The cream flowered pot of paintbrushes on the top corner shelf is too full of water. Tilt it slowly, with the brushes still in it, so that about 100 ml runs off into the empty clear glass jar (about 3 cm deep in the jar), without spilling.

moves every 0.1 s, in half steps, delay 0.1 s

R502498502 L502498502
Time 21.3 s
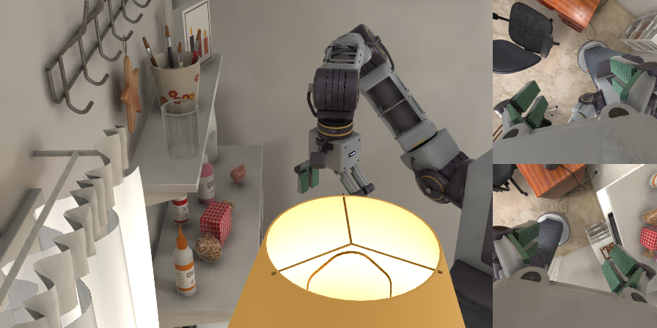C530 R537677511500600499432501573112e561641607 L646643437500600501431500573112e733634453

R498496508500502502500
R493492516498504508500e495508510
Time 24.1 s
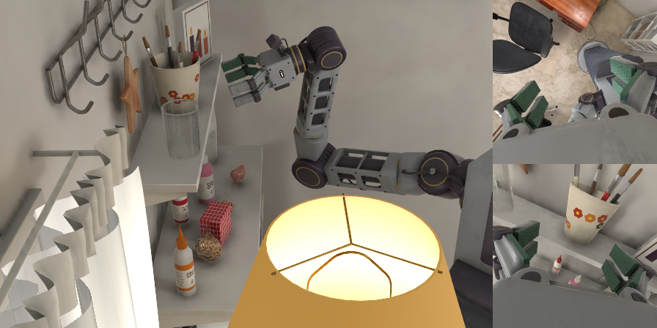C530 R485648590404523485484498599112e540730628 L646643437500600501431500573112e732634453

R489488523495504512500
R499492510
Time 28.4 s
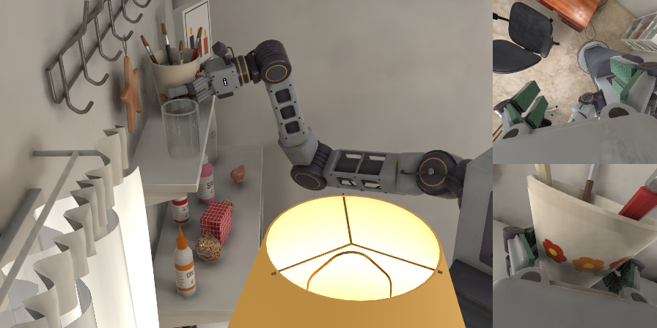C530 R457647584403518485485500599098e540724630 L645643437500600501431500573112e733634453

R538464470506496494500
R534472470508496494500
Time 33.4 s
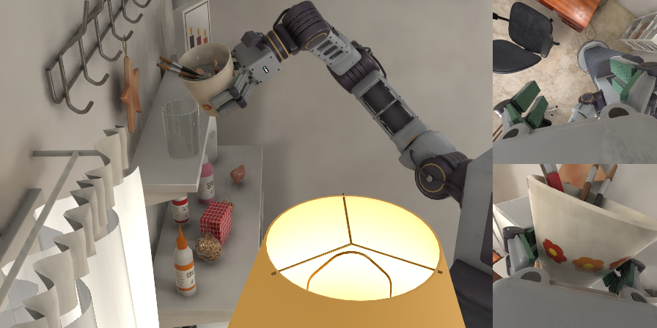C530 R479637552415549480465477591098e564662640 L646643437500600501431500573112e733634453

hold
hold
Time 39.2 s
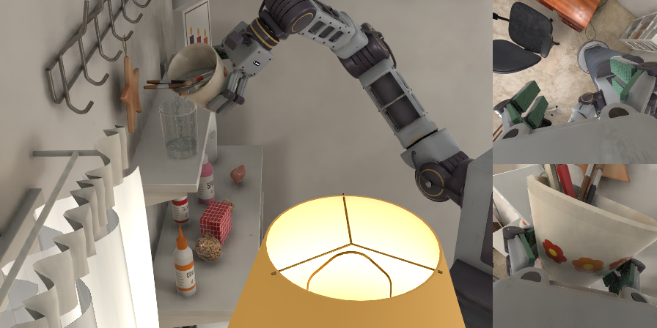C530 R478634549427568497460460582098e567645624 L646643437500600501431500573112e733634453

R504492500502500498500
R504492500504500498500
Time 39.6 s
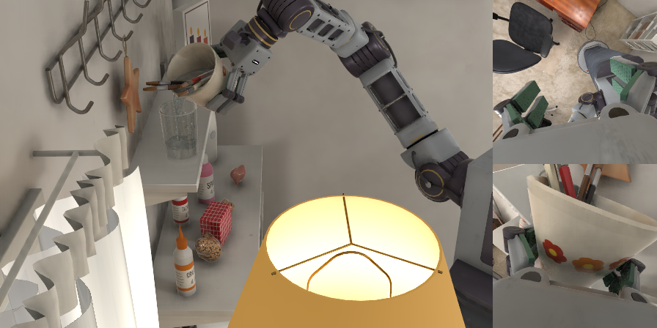C530 R478634549429570499459459581098e567644622 L646643437500600501431500573112e733634453

R506492500504500498500
hold
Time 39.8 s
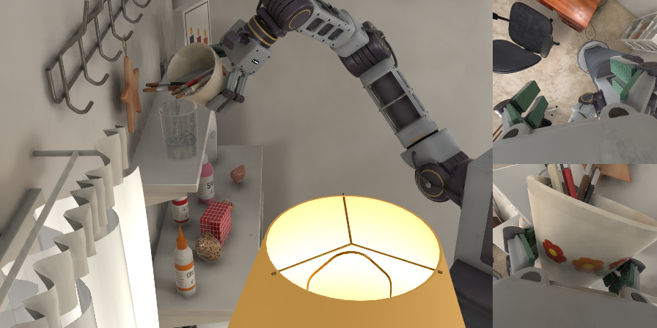C530 R478634549429571500458458581098e567643621 L646643437500600501431500573112e733634453

hold
hold
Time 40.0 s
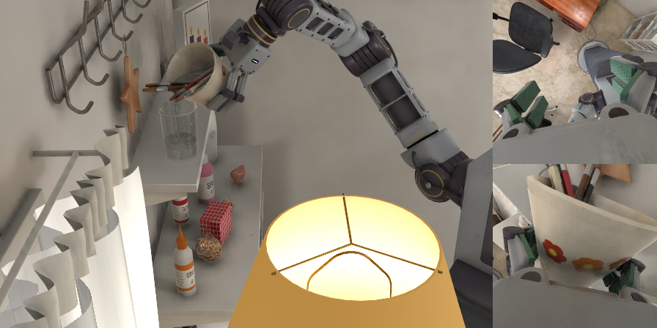C530 R478634549430571501458458580098e567643621 L646643437500600501431500573112e733634453

hold
hold
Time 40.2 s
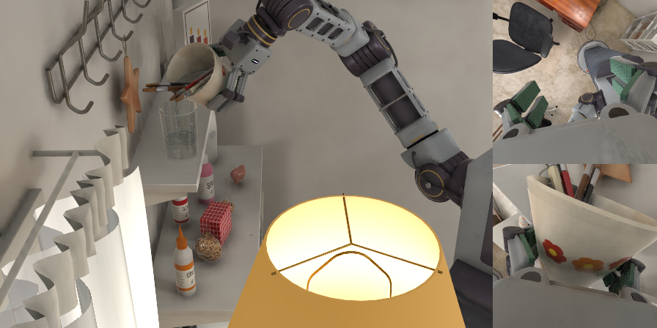C530 R478634549430571501458458580098e567643621 L646643437500600501431500573112e733634453

R506498500492500506500
R506502500485500511500
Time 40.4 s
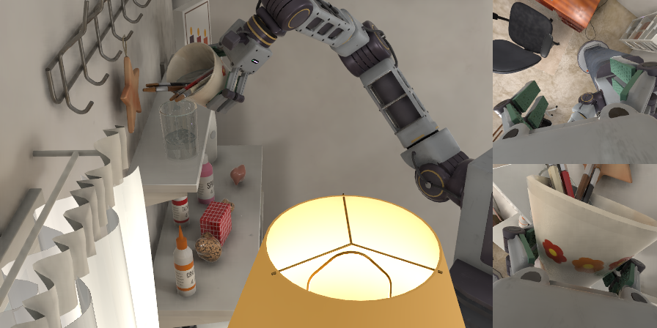C530 R478634549430571501458458580098e567643621 L646643437500600501431500573112e733634453

R504504502481498515500
R504506502481498515500
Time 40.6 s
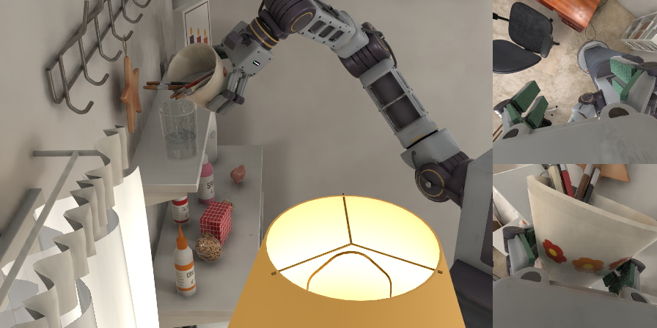C530 R478635549426567495461462584098e567648627 L646643437500600501431500573112e733634453

R504506502479500515500
R506504500481500513500
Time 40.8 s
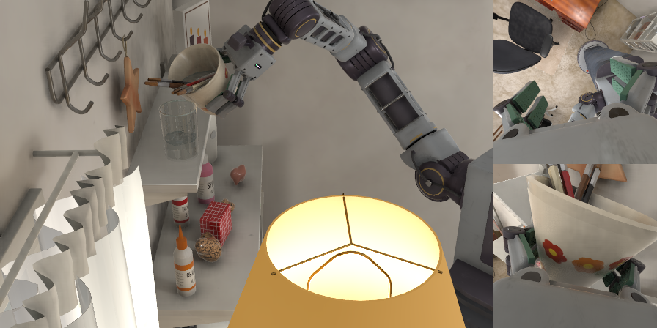C530 R478636549422561490462466586098e566652632 L646643437500600501431500573112e733634453

R508498502483500513500
R512494503485500511500
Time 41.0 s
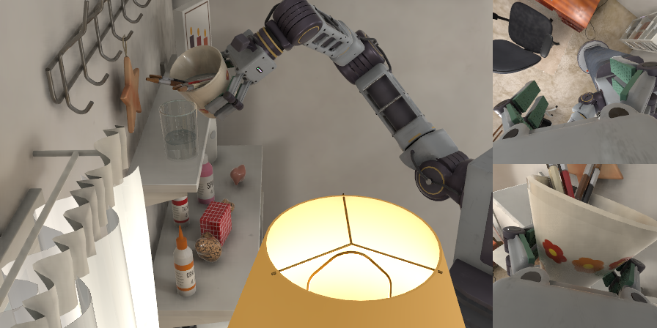C530 R477637549419558487464469588098e566654633 L646643437500600501431500573112e733634453

R515492509487500511500
R517490515489500509500
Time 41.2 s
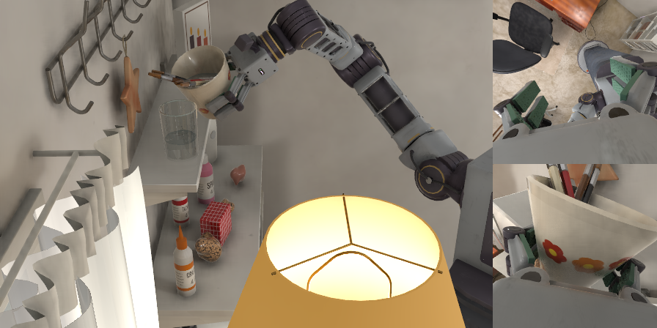C530 R478637550416552483465474590098e565659638 L645643437500600501431500573112e733634453

R513490519491502509500
R507492524492504506500
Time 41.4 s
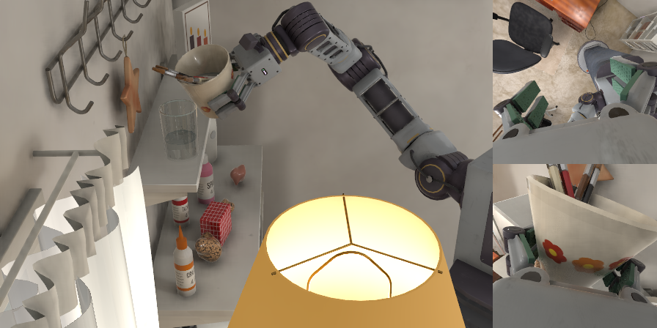C530 R479637552415549481466477591098e565663640 L646643437500600501431500573112e733634453

R496496534491504509500
R485496547487506513500
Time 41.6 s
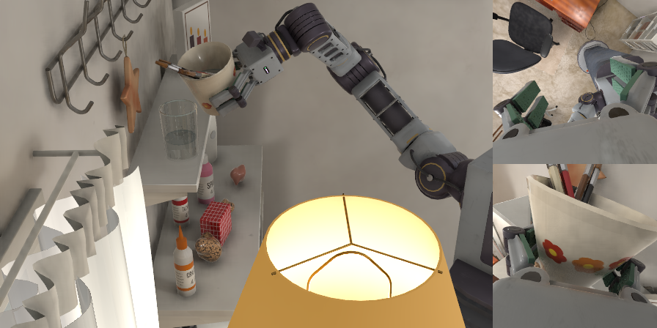C530 R479637554413546481468478592098e564667643 L646643437500600501431500573112e733634453

R477500552485508513500
R473500552485510513500
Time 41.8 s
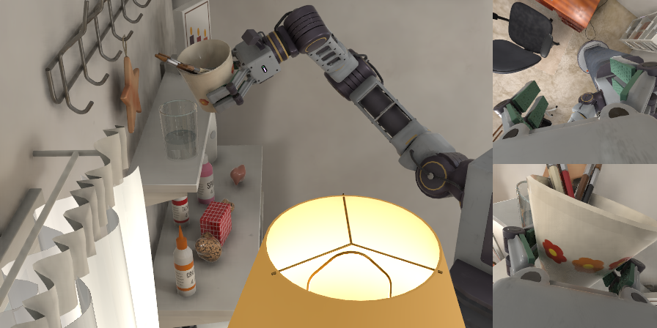C530 R477637559411541480471481594098e562671644 L646643437500600501431500573112e732634453

R473502550485510513500
R475502546487508513500
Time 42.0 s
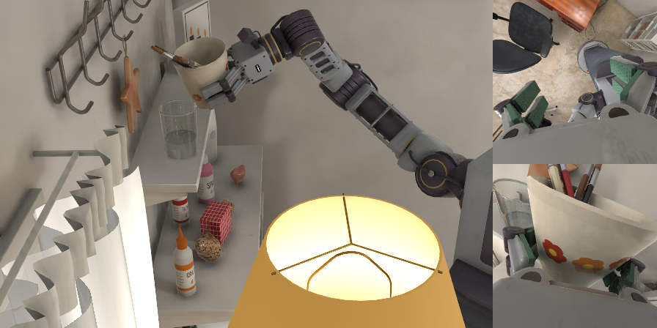C530 R473638564409536481475486596098e560679646 L645643437500600501431500573112e732634453

R480502537491506511500
R484502529493506508500
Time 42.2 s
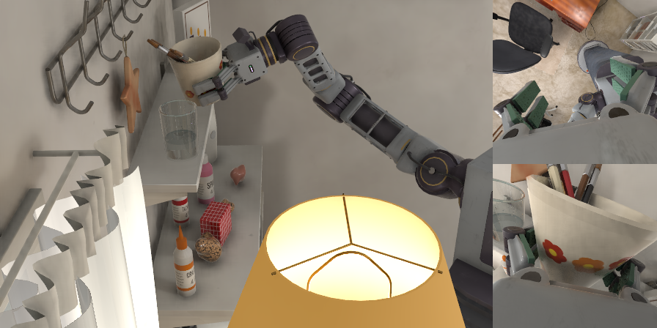C530 R469639571406529482478491597098e553693646 L645643437500600501431500573112e733634453

R488500525495506508500
R486502525494506506500e456574463
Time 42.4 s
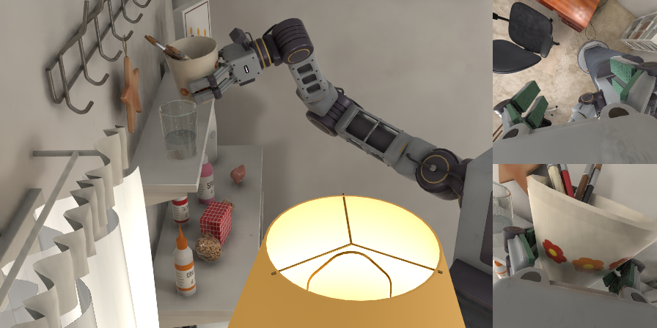C530 R467639573405526483480493598098e548702642 L646643437500600501431500573112e733634453

R484506529492506506500e463574458
R480512533492506506500e469574460
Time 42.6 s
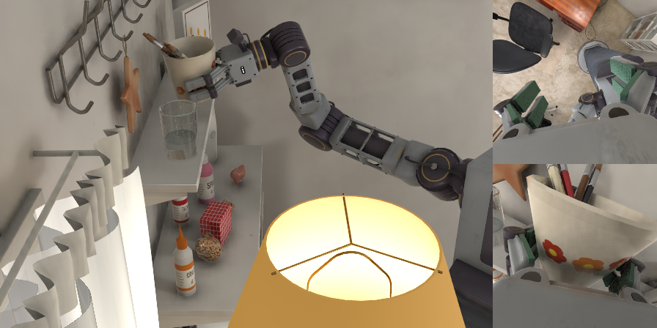C530 R465640576404523484482495598098e543710637 L646643437500600501431500573112e733634453

R478514533492504506500e478568463
R480514531494504506500e488554473
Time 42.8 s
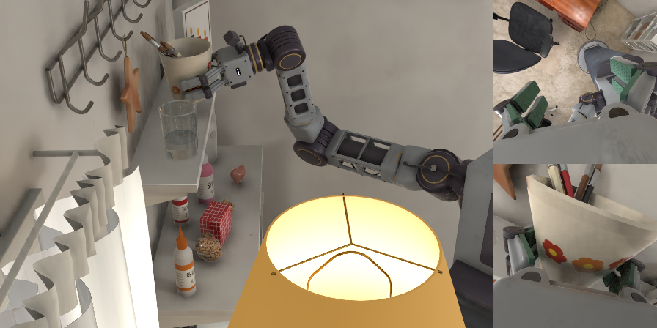C530 R462642580403520484484497599098e541718632 L646643437500600501431500573112e733634453

R484518525496504504500e495542482
R489516519498504502500e497534486
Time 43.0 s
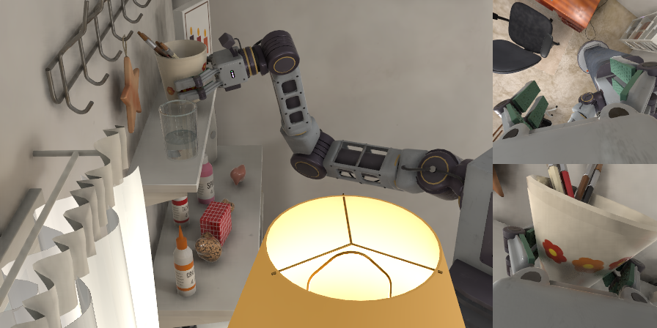C530 R459644583403518485485499599098e540724630 L645643437500600501431500573112e733634453

R493516510
R497512508
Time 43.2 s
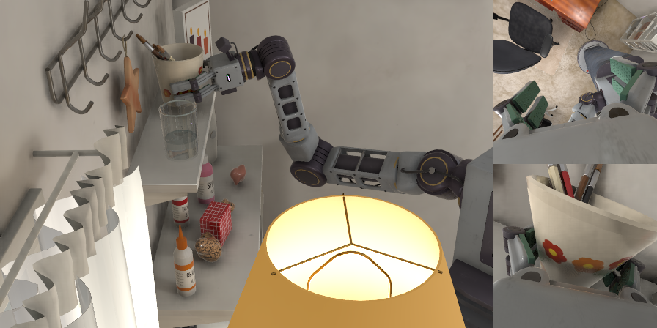C530 R457647585402517486486500599098e540727628 L646643437500600501431500573112e733634453

R498512504500500500500
R500508502
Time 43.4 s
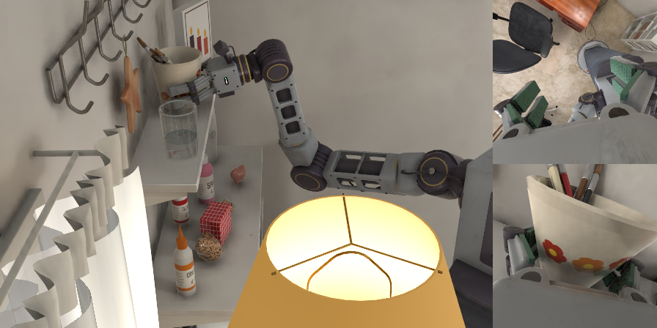C530 R456649585402517486486500599098e540728628 L646643437500600501431500573112e733634453

R502502500
R506498500
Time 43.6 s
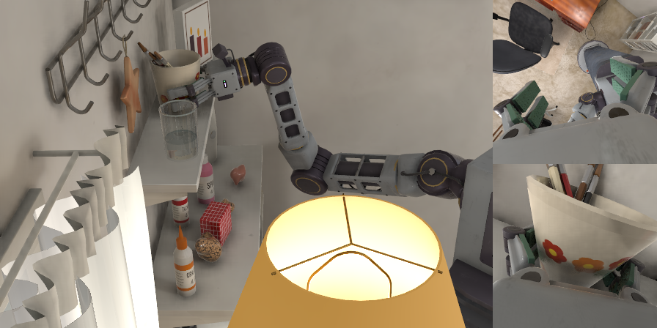C530 R455650586402517486486500599098e540730627 L646643437500600501431500573112e733634453

hold
R506494500
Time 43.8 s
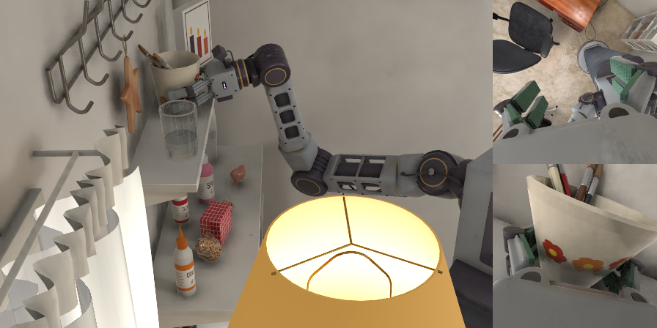C530 R455651586402517486486500599098e540731627 L645643437500600501431500573112e733634453

hold
hold
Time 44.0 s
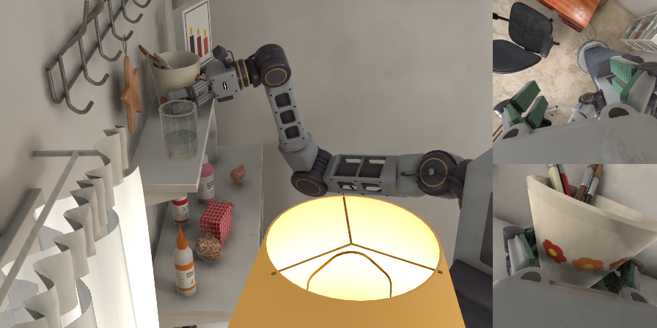C530 R455651585402517486486500599098e540731627 L646643437500600501431500573112e733634453

R506496500500500500514
hold
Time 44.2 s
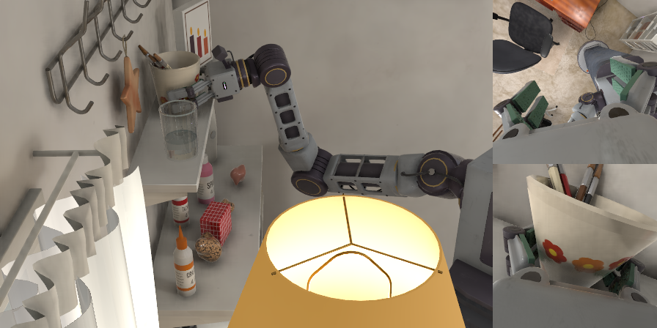C530 R455651585402517486486500599098e540731627 L646643437500600501431500573112e733634453

hold
hold
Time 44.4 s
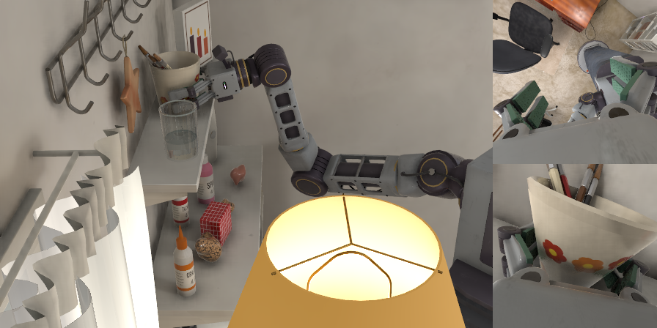C530 R455651586402517486486500599109e540731627 L646643437500600501431500573112e733634453

hold
R508498502
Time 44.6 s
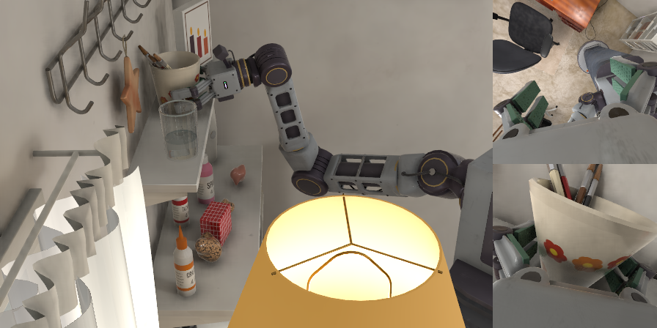C530 R456651586402517486486500599112e540731627 L646643437500600501431500573112e732634453

R516498501
R532496504
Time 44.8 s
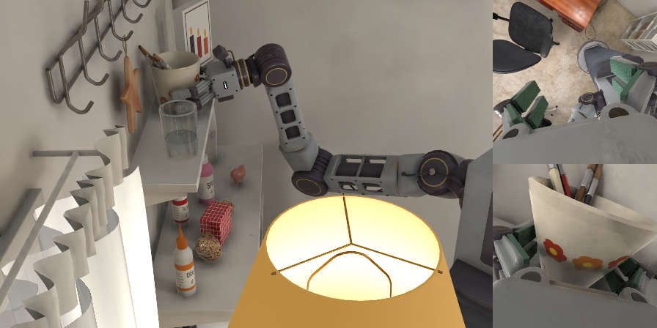C530 R456651586402517486486500599112e540731627 L646643437500600501431500573112e732634453

R551494507
R571492508
